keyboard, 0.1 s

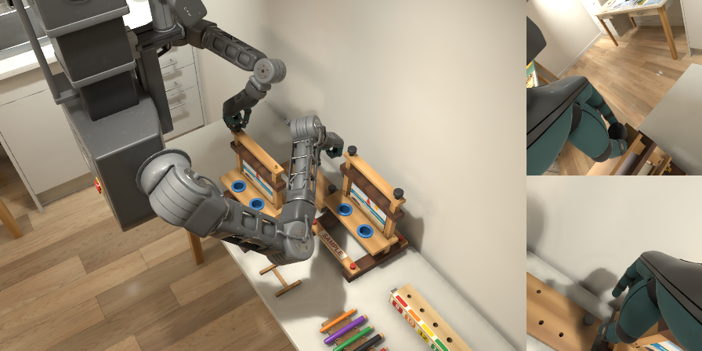R 162 1166 1142, -2 100 0, 82 2 57, 27, tips 15 18 124, 15 76 125, 6 43 74, -10 40 66. L -115 1052 1184, 0 100 0, 98 0 21, 12, tips 15 -29 124, 15 -66 125, 7 -45 63, -11 -43 55. Base. Camera 1366, -2 73 68, 100 3 0

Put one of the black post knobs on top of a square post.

R> d6 f22 w2 L> x12
